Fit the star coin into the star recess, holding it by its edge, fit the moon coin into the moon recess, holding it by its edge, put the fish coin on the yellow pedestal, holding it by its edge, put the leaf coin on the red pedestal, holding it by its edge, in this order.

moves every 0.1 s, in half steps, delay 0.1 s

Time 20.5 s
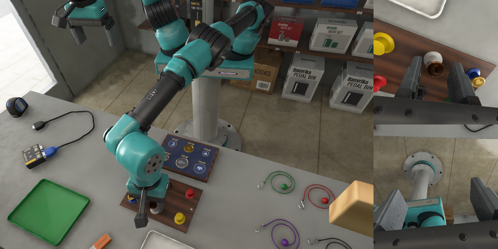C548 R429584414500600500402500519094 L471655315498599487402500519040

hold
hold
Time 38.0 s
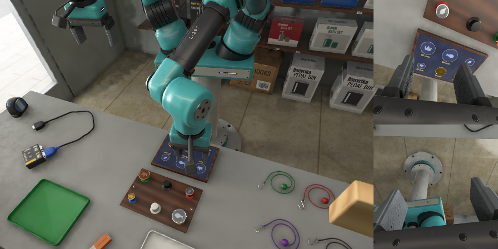C548 R429584414500600500402500519094 L500632339500600500402500519060

hold
hold
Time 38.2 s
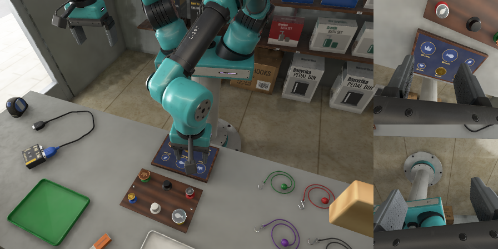C548 R429584414500600500402500519094 L500632339500600500402500519060

done
